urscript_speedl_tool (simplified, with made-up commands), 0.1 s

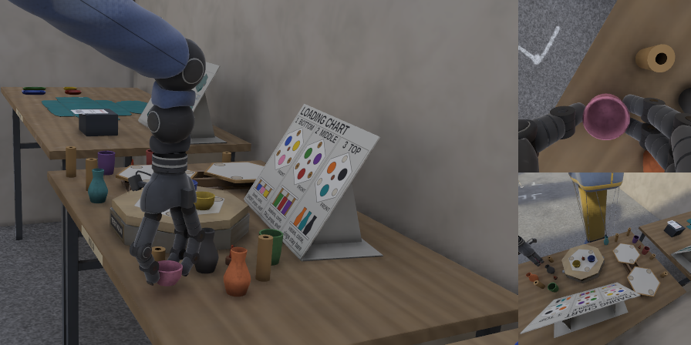R -134 458 1063, 0 100 0, 57 0 82, 42, tips 0 -32 176, 15 31 178, -15 33 178. Base. Camera 507, 2 25 97, 100 -7 0

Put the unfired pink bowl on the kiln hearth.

speedl(in_tool([0.108, 0.100, -0.169, -0.02, -0.01, -0.40]), a=5)
rq_move(210)
set_thumb([0.000, 0.000, 0.000])
set_index([0.000, 0.000, 0.000])
set_middle([0.000, 0.000, 0.000])
set_base([0.000, 0.000, 0.00])
